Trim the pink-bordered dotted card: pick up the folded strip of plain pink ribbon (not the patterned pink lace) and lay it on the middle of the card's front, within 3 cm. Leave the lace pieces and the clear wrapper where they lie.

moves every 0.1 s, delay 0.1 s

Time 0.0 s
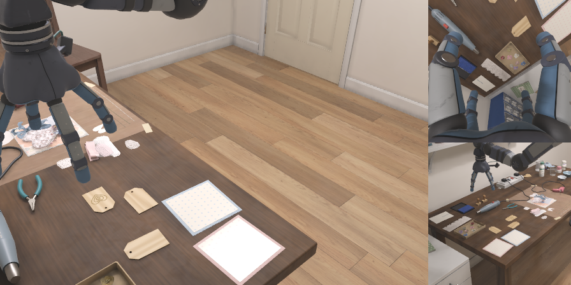C534 R442580369500600500565500424150t500414647i586500647m500586647r414500647e486536416

hold
Ri503500499r497500499
Ri511500495r489500495
Ri517500491r483500491
Ri519500489r481500489
Ri514500491r486500491
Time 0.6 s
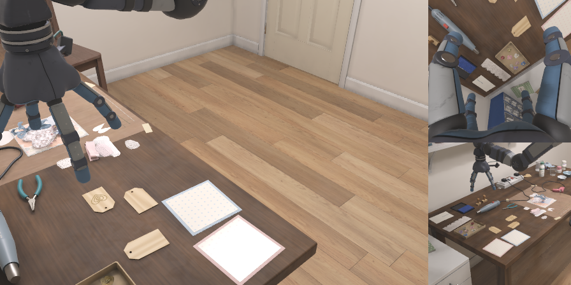C534 R442580369500600500565500424150t500414647i597500641m500586647r403500641e486536416

Ri512500491r488500491
Ri509500493r491500493
hold
Ri504500497r496500497
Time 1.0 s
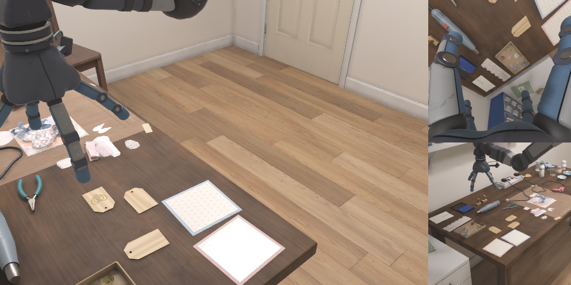C534 R442580369500600500565500424150t500414647i612500631m500586647r388500631e486536416

B499495500
B497482500
B494467500
B492455500
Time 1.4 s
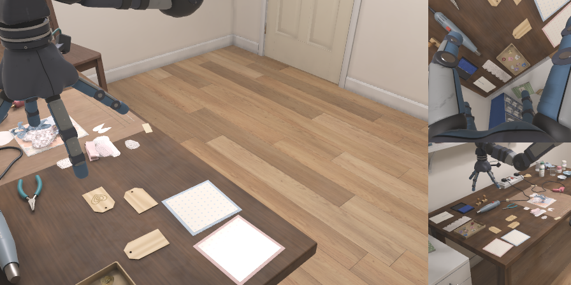C534 R440580373500600500565500424150t500414647i615500629m500586647r385500629e484536418

B491451500
B492456500
B494468500
B497484500
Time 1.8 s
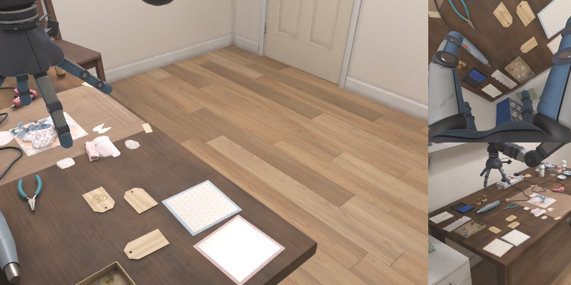C534 R429580391500600500565500424150t500414647i615500629m500586647r385500629e474536436

hold
hold
hold
hold
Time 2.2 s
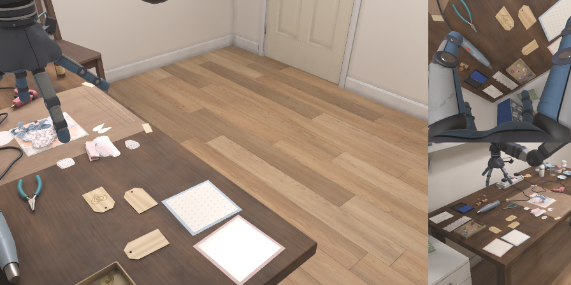C534 R428580393500600500565500424150t500414647i615500629m500586647r385500629e472536439

hold
R499504506t500501500
R498507512500501500500t500504500m500496500
R498510518500503500500t500508500m500493500
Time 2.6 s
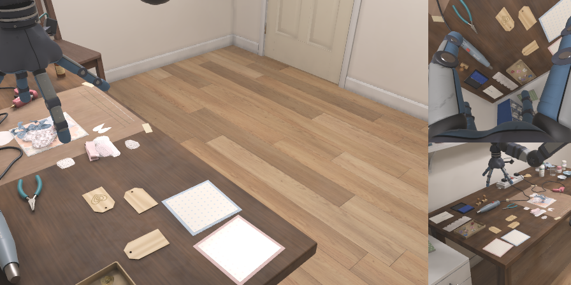C534 R428581394500600500565500424150t500415647i615500629m500586647r385500629e472537440

R497512520500503500500t500510500m500490500
R497515524500503500500t500511500m500489500
R496517527500503500500t500508500m500489500
R497519530500503500500t500506500m500489500
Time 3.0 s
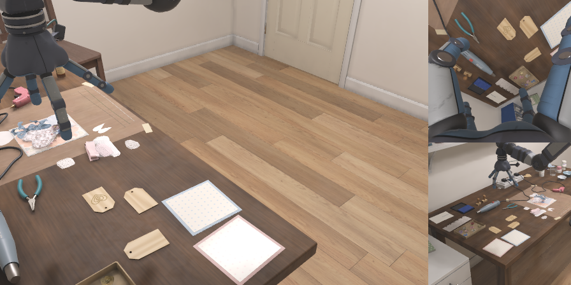C534 R427587404500600500561500421130t500427647i615500629m500573647r385500629e474542446

R496520531500503500500t500505500m500489500
R495522534500503500500t500505500m500489500
R495524535t500506500m500489500
R496526536501502500500t500507500m500489500
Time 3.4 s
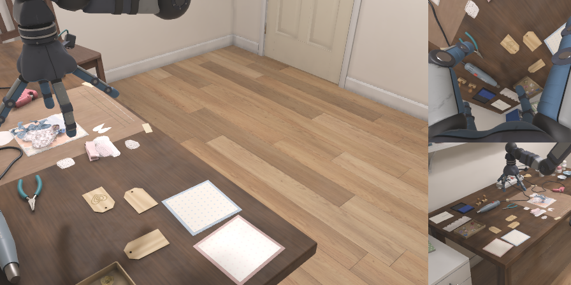C534 R425596418500600499557499418111t500434647i615500629m500561647r385500629e476548456

R495526536501503500500t500508500m500489500
R495527537500503501500t500508500m500489500
R495528536500503501500t500508500m500488500
R496529534500503500500t500508500m500488500
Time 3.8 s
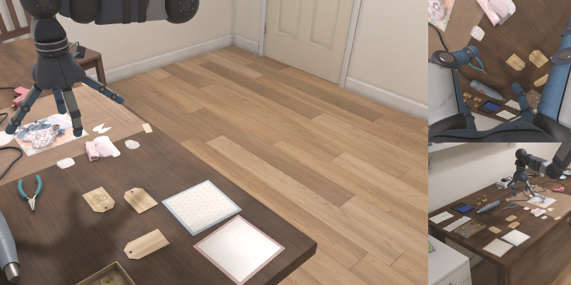C534 R422608434500600500554500416089t500443647i615500629m500548647r385500629e480553465

R496528532500503500500t500508500m500488500
R497528530500503500500t500509500m500488500
R497528527501503501500t500510500m500488500
R496526522501503501500t500510500m500487500
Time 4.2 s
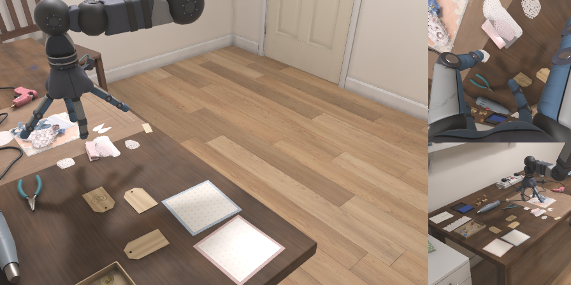C534 R420621448501600500550499414065t500453647i615500629m500534647r385500629e482556471

R498524518500503500500t500511499m500487499
R498520512500503500500t500511499m500493499
R499517509t500511500m500494500
R499512505t500511500m500497500
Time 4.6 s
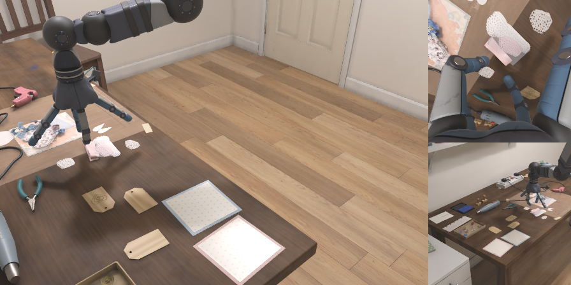C534 R419631455501600500547500411039t500467646i615500629m500522647r385500629e482556475

R500508503t500511500
Rt500502499m500495498
Rt500508496i497500502m500486493r503500502
R500500499t500502500i499500500m500501500r501500500
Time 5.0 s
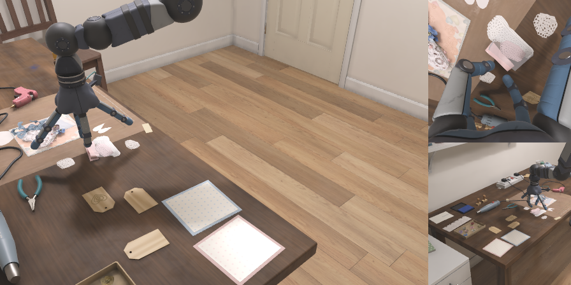C534 R419634456500600500546500411025t500476646i615500629m500518646r385500629e481556475

Ri501500499r499500499
Rt500500502
Rt500502499i501500500m500496499r499500500
R501503500t500500501i500500501m500501500r500500501
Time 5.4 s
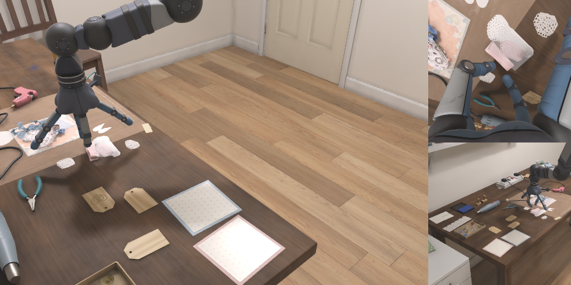C534 R419634456500600500547500412023t500479646i615500629m500519646r385500629e482556475

R503508501t500502499i499500501m500497498r501500501
R503512501t500500501m500503501
R502514500i501500499r499500499
R500513500
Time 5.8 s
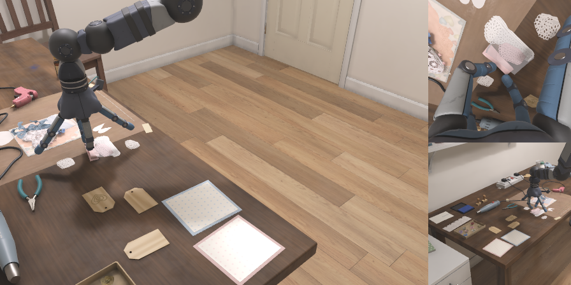C534 R420638457500600500547500411020t500481646i613500631m500517645r387500631e482556475

R500512500
R500509500
R500506500
R500503500
